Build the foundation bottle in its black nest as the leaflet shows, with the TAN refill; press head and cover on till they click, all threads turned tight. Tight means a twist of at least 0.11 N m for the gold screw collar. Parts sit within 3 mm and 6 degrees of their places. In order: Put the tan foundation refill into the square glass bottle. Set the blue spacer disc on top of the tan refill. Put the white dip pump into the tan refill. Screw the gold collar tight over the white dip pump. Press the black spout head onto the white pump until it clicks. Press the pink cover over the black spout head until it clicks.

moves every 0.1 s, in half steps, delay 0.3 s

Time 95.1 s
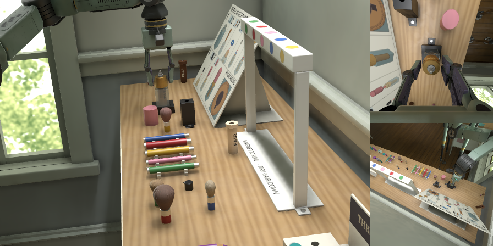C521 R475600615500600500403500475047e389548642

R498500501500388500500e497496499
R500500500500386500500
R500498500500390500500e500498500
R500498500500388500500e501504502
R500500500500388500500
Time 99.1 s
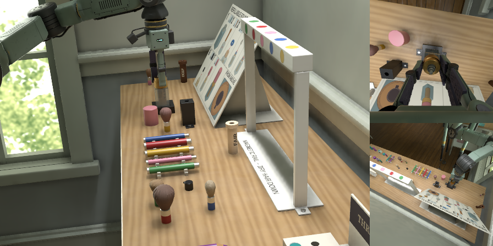C521 R475601615500600500487500599038e391558643

R500500500
R500500500501500502510
R500500500501500502509
hold
hold
R500500500500492500500
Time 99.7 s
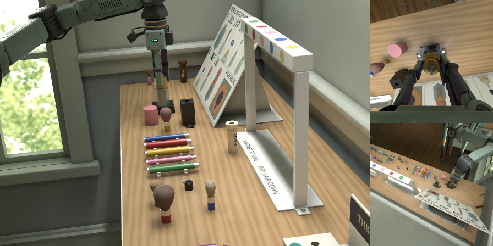C521 R475601615500600500508500600039e391559643

R500500500500456500500
R500500500500416500500
R500500500500392500500
R500500500500386500500
R500500500500384500500
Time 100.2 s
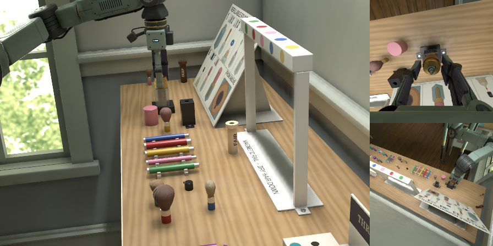C521 R475601615499600500497500600047e391558643

R500500500502386499500
R500500500500386500500
R500500500500388500500
R500498500500386500500
R500498500500388500500
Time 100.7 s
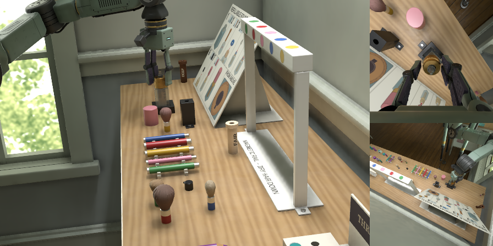C521 R475601615499600500415499553047e390554643

R500500500499388498500e492468493
R500500500500388500500
R500500500500388500500
R500500500500386500500e495478494
R500500500500388500500e498500501
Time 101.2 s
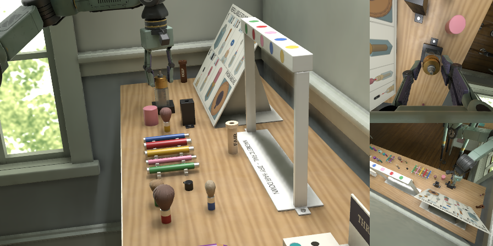C521 R475601615500600500410500457047e388547641

R500500500500388500500
R500500500500386500500e499504503
R500500500500392500500e499506503
R500500500500430500500
hold
